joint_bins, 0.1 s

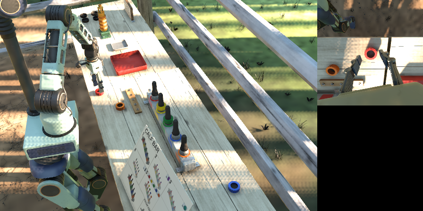R joints -71 40 -2 106 3 34 44, 202 450 55, 0 0 -100, -39 92 0, 66. Torso joints 396. Base. Camera 309 -1188 1268, 11 75 -65, 98 -19 -5

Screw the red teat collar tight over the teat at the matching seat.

128 132 128 127 128 125 128 122 128 128 128 128
